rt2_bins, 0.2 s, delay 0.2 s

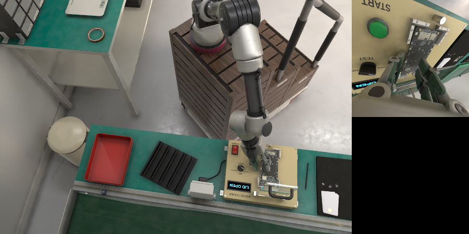R 478 549 81, -5 56 -82, -62 63 47, 38. Camera 877 673 1319, -18 -38 -91, -81 58 -8

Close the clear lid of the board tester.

0 129 127 130 128 128 128 168
